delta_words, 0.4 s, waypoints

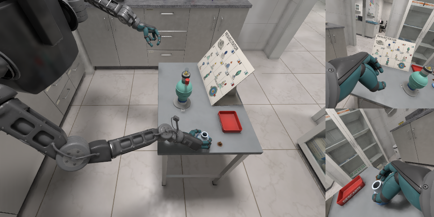R 210 704 388, 69 47 54, 62 0 -79, 49, tips 15 15 124, 23 78 125, 6 79 125, -10 40 66. L -46 497 897, 34 72 -60, -87 1 -49, 28, tips 15 -25 124, 24 -68 125, 6 -69 125, -10 -40 66. Base. Camera 748, 0 78 63, 100 0 0

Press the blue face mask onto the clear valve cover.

R right 0 close 12t500506500i500494500m500492500r500500499 L right 0 close 1t500499500i500500500r500500499 B500500500
